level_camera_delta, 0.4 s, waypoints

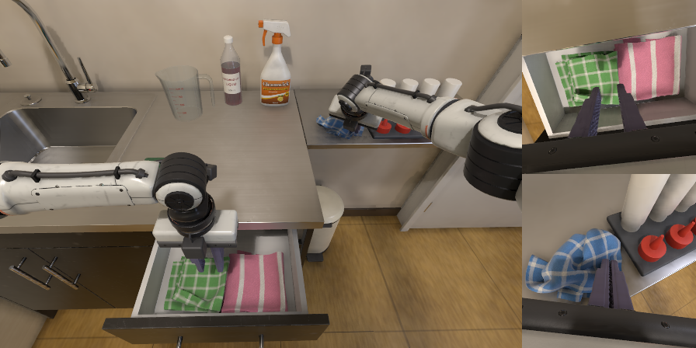R 298 442 630, 36 74 57, 84 0 -54, 2. L -106 494 215, 0 100 0, 100 0 0, 28. Base. Head 0 46. Camera 1371, 0 72 70, 100 0 0

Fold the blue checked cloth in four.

R496479494500500500501 L497455501500500500500 B500500500 E500500
